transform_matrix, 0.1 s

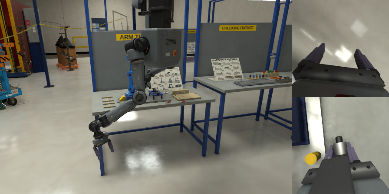R 582 -367 788, 41 33 -85, 83 -51 21, 40. L 72 530 669, -42 -4 -91, 9 99 -8, 94. Base. Camera -893 1245 1456, 61 -73 -31, -77 -64 -2
right matrix: 0.363 0.835 0.414 0.582 0.793 -0.510 0.333 -0.367 0.489 0.208 -0.847 0.788; gripper: 0.040
left matrix: -0.901 0.092 -0.423 0.072 0.118 0.992 -0.036 0.530 0.417 -0.082 -0.905 0.669; gripper: 0.094
base: 0.000 0.000 0.000

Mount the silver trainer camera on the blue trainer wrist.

right matrix: 0.364 0.828 0.427 0.581 0.791 -0.517 0.327 -0.368 0.492 0.219 -0.843 0.810; gripper: 0.030
